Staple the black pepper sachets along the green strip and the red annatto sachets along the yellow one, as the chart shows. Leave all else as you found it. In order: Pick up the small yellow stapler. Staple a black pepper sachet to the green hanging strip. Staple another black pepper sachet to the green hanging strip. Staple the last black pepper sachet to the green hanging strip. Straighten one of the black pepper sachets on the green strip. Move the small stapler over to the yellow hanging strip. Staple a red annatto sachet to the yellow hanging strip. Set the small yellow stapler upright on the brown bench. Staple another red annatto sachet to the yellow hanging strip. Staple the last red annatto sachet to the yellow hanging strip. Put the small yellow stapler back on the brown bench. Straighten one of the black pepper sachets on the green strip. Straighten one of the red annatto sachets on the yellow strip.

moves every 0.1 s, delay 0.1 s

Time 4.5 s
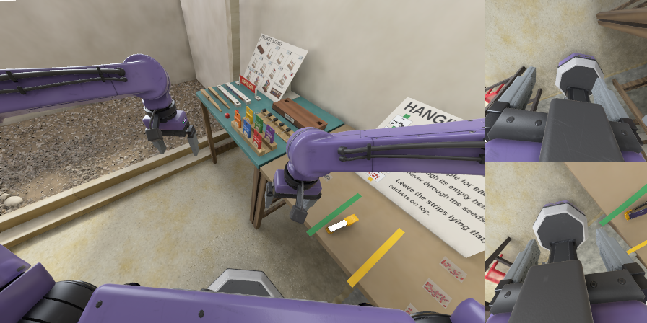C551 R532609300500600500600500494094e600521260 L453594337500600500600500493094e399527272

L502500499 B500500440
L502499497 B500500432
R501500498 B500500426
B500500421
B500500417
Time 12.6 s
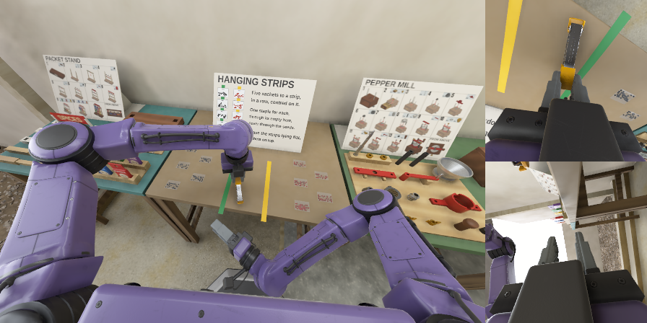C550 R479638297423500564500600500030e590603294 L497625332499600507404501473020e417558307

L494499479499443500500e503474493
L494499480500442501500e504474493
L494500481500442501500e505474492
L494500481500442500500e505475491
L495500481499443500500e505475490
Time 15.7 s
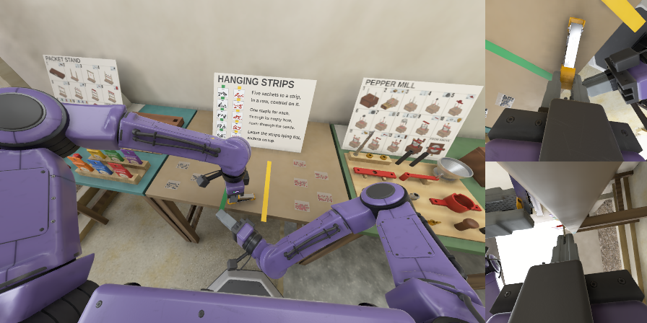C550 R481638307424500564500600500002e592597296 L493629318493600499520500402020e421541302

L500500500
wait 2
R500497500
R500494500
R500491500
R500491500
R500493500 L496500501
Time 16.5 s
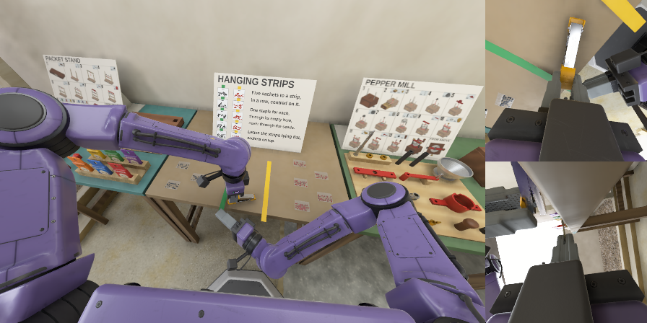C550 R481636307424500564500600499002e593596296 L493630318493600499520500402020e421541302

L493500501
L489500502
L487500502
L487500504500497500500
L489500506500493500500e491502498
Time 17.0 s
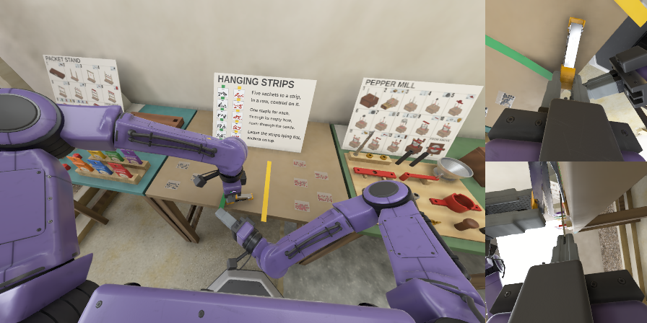C550 R481635307423500564500600500002e593595296 L490630318494600499521500402020e418541301

L493500509500487500500e496501499
L496500512500481500500e501499500
R500501500 L499500514500477500500e505497500
R500502500 L500500516500475500500e507496500
R500504500 L501500516500474500500e508497501
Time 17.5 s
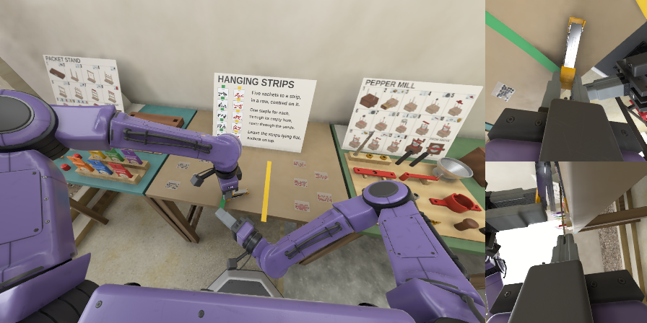C550 R481635307424500564500600500002e593595296 L487630322494600497540500408020e418541300

R500504499 L501500516500474500500e508496501
R500505500 L501500515500475500500e507497501
R500504500 L501500512500478500500
R500505500 L501500509500485500500
R500504500 L500500505500491500500
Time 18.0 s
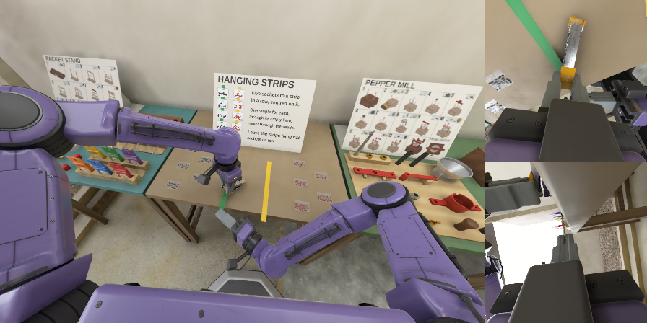C550 R481637307423500564500600499002e592596296 L488630328495600495567500425020e421540301

hold
hold
hold
hold
L500500500500500500524
hold
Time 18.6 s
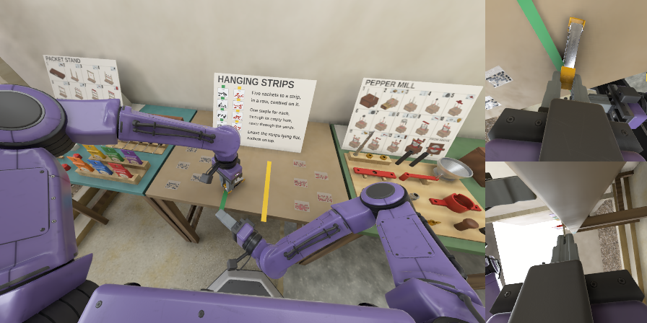C550 R481638307423500564500600500002e592597296 L488630329495600495571500429020e421539301

hold
hold
L500496500500500500518
L501489500
L493483500501498500500
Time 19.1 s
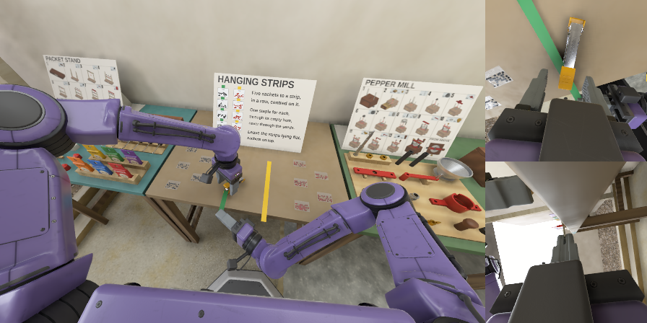C550 R481638307423500564500600500002e592597296 L488630329495600495571500429062e421539300

L480478502501494500500
L462481504501488499500e465493480
L445487507502482499500e453498475
L434496508502479498500
L428502509502477499500
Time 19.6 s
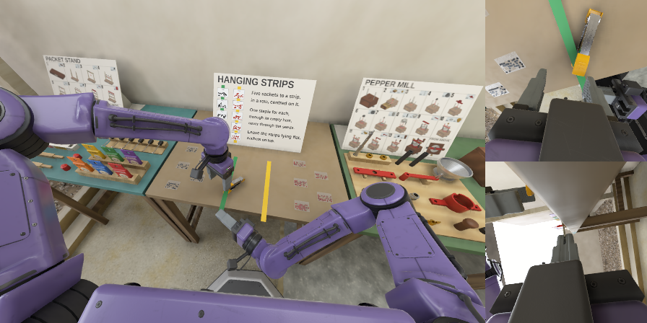C550 R481638307423500564500600500002e592597296 L477623330497600496579500438062e409537293

L426507509502476499500e448511467
L426510509502476499500e450516466
L427513508502476499500e453520466
L429514508502477500500e458521467
L438513507502480500500
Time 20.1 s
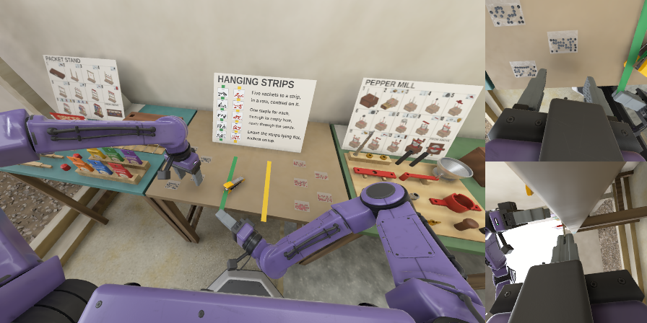C550 R481637307423500564500600499002e592597296 L449626334500600499594499465062e390542280

L452510505502484501500
L468507503501490501500
L483504502
hold
L497501501500499500500
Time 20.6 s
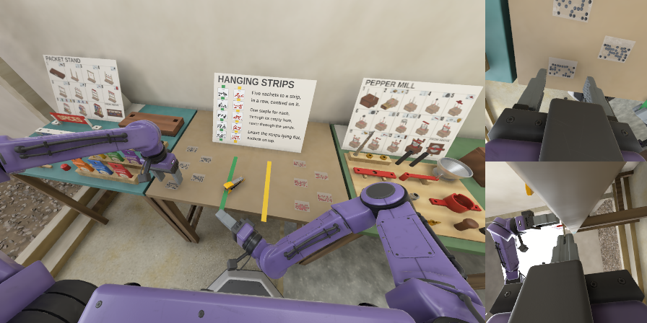C550 R481638307423500564500600500002e592597296 L434629335500600500598500481062e383546274

hold
hold
hold
L500506500
L499513501
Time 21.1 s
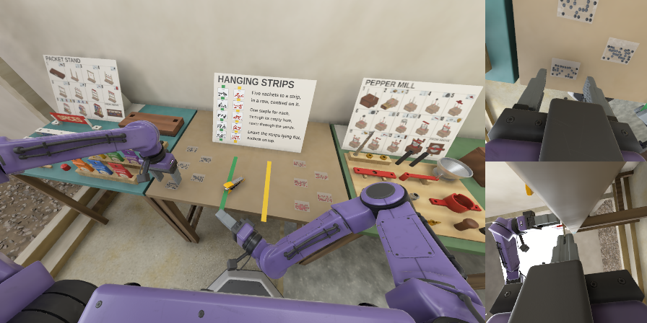C550 R481638307423500564500600500002e592597296 L434629335500600500598500482062e383547274

L498520501
L497523502
L498521501
L499517500e500507505
L500511500e499506503
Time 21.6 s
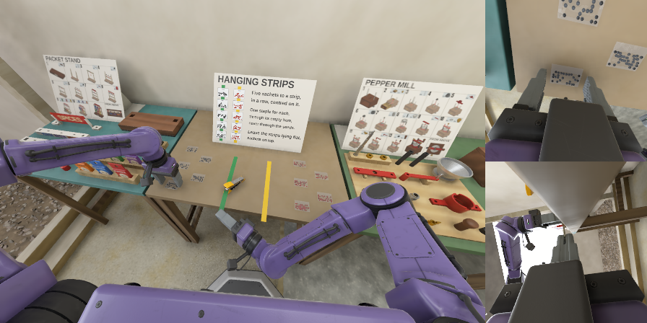C550 R481638307424500564500600499002e592597296 L433637336500600500598500482062e384549277

hold
hold
L500502500
hold
hold
L500501500500500500487
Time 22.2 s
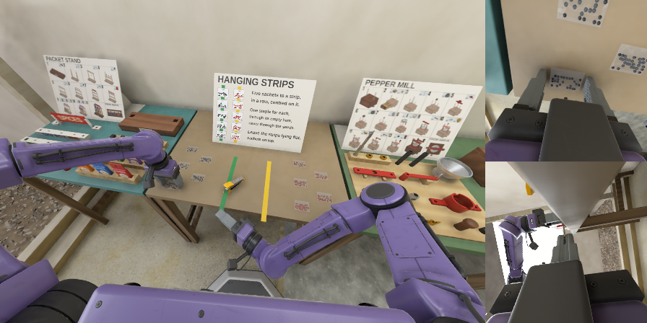C550 R481638307424500564500600500002e592597296 L433638336500600500598500482062e383550277

hold
L500500500
hold
R500500500 L500496500
L500491500
L500485500
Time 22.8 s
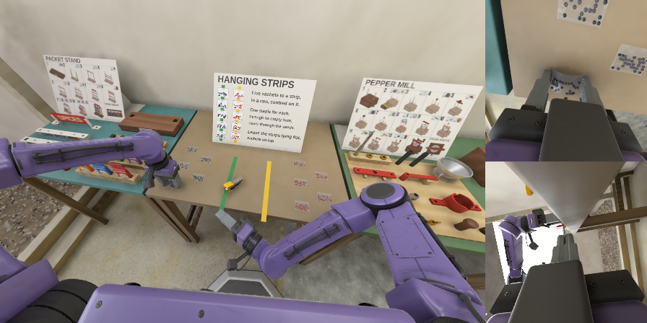C550 R481638307423500564500600500002e592597296 L433638336500600500598500482049e383549277

L500482500
L500485500
hold
hold
L500499500
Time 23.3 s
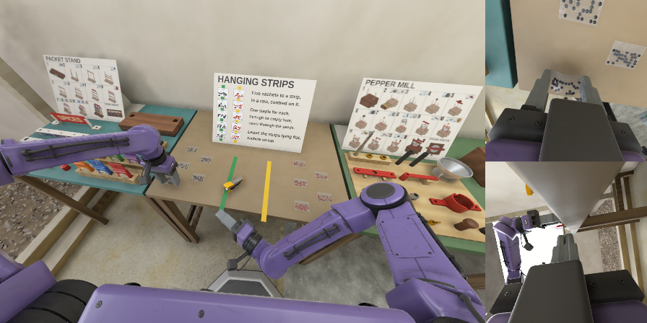C550 R481638307423500564500600500002e592597296 L433633336500600500598500482049e383548275

hold
hold
L507500497
L517500493
L533499487e513490511
L548499482e520485517
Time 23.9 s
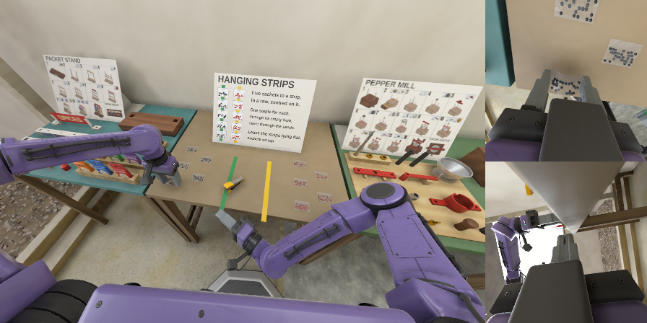C550 R481638307424500564500600500002e592597296 L437633334500600500598500482049e385546276

L560498477e528481522
L566498474500499500500e536478526
L569498473e541478527
L569499473e545479527
L566501475e546483526
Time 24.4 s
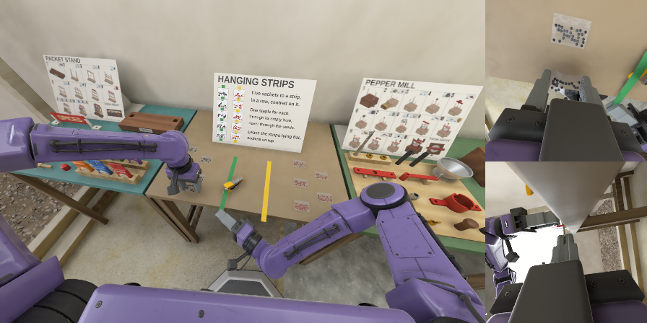C550 R481637307424500564500600500002e592597296 L460632326499600500599501483049e398538286

L561502478e546486524
L555505482e544491522
L549507486e541495520
L539510491
L528511494
